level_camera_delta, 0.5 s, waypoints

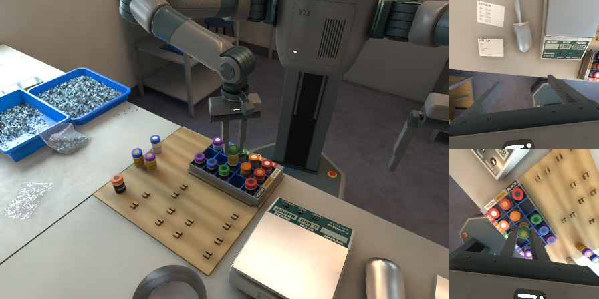R 24 578 650, -1 100 1, -99 -1 -17, 30. L 421 452 434, 0 100 0, -93 0 36, 128. Base. Camera 689, 0 67 75, 100 0 0

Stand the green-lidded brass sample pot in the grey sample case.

R500506500500500500490 L499499501500500500500 B500500500
